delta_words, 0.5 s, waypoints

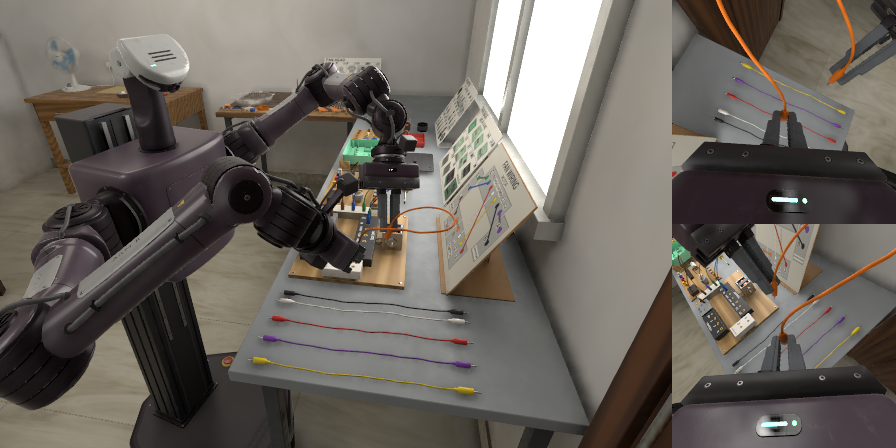R 25 390 564, 46 68 57, 67 15 -73, 10. L 97 390 658, -2 85 -53, -98 -11 -15, 10. Base. Camera 657, -1 50 86, 100 1 0

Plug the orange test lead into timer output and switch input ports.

R near 1 close 10 L right 0 close 10 B488500566
